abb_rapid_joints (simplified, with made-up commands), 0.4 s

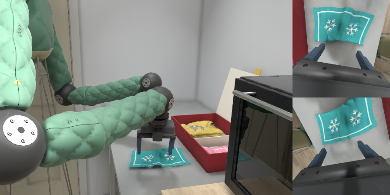R joints 0 50 -32 121 50 -78 -33, 493 -274 80, 3 25 -97, 97 -25 -4, 100. L joints 12 8 -44 105 26 -97 -55, 543 -119 79, -3 -26 -96, -97 25 -4, 100. Torso joints 938. Base. Camera 199 -1071 506, 30 92 -26, 95 -31 1
T_ROB_R: MoveAbsJ [-0.1,50.1,-31.9,120.6,49.7,-77.7,-33.2], v10, fine, tool0;
T_ROB_R: g_MoveTo 100.1;
T_ROB_L: MoveAbsJ [11.7,7.7,-43.9,105.1,25.8,-97.1,-54.9], v10, fine, tool0;
T_ROB_L: g_MoveTo 99.9;
Set_torso [937.8];
Set_base [0.0,0.0,0.0];

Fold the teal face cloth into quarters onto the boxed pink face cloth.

T_ROB_R: MoveAbsJ [-0.8,50.7,-31.2,121.2,49.8,-77.9,-32.6], v30, fine, tool0;
T_ROB_L: MoveAbsJ [12.2,8.2,-43.8,105.4,26.3,-97.6,-55.6], v30, fine, tool0;
Set_base [0.0,0.1,0.0];
